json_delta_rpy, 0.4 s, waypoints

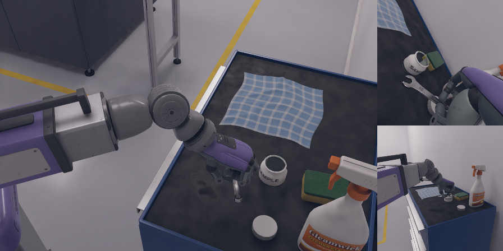R 186 648 86, 26 0 -96, 35 93 10, 0, tips 18 37 103, 19 56 103, 7 33 75, -8 29 68, -17 31 60. Camera 557 392 712, -64 27 -72, 38 92 0

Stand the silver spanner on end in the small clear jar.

{"arm": {"position": {"x": 1.1, "y": 46.3, "z": 59.0}, "rotation": {"roll": -3.5, "pitch": -19.3, "yaw": 17.5}, "thumb": {"thumb_x": -0.3, "thumb_y": 1.1, "thumb_z": -1.3}, "index": {"index_x": 0.3, "index_y": -2.9, "index_z": -1.6}, "middle": {"middle_x": -0.1, "middle_y": 0.0, "middle_z": -0.1}, "ring": {"ring_x": -0.2, "ring_y": 0.0, "ring_z": -2.0}, "little": {"little_x": 0.6, "little_y": 0.1, "little_z": 1.0}}}
